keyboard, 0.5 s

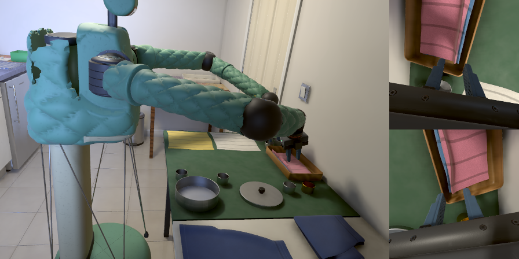R 507 543 1149, 24 96 17, 96 -26 13, 34. L 476 543 1366, 28 96 -10, -96 26 -13, 34. Base. Camera 646, 3 36 93, 100 -9 0

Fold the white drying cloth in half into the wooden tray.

R> a2 r4 j1 L> a1 r4 s1
